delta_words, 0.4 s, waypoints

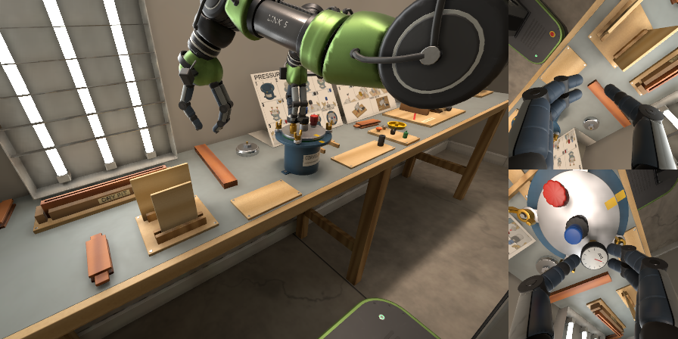R 110 232 726, -2 100 -5, 15 -4 -99, 38, tips 0 -27 144, 12 27 147, -12 28 146. L -111 186 535, 0 100 0, -97 0 25, 30, tips 0 24 146, 12 -23 147, -12 -23 147. Base. Camera 428, -2 50 87, 100 4 0

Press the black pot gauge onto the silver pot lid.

R right 36 up 47 away 20 tipaway 0 open 16t500490501i500511499m500510500 L right 1 tipaway 0 open 1t500499499i500500500m500501499 B500500500
